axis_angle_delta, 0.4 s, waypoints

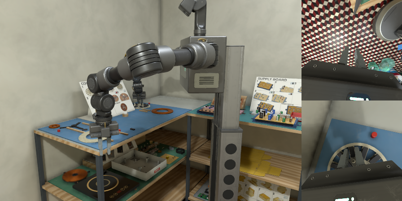R 412 -781 865, -7 -55 -83, -99 13 0, 20. L 499 400 914, 0 0 -100, -94 -35 0, 20. Base. Camera 304 1314 1312, 1 -98 -20, -100 -1 -1

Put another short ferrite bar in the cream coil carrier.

right position: 0.0 3.3 3.4; rotation: 0.65 -0.02 0.76 3.4; gripper: 3.2
base: 0.0 0.0 0.0
